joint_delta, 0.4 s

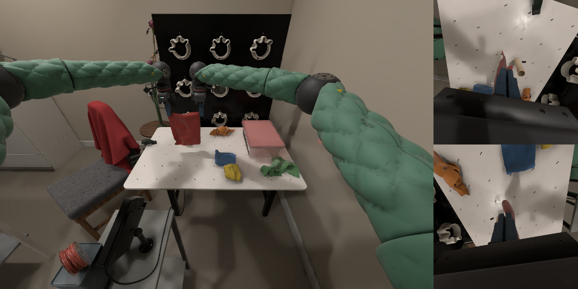R joints 98 8 -96 64 -81 89 144, 934 115 262, 0 0 -100, -100 -3 0, 2. L joints 107 39 -111 79 -75 83 129, 928 292 263, 0 -1 -100, 100 4 0, 2. Torso joints 643. Base. Head 2 36. Camera 155 7 637, 80 3 -60, 4 -100 0

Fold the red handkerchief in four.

R500502500504500499502498 L507499503503503508504501 B500500500 E500500
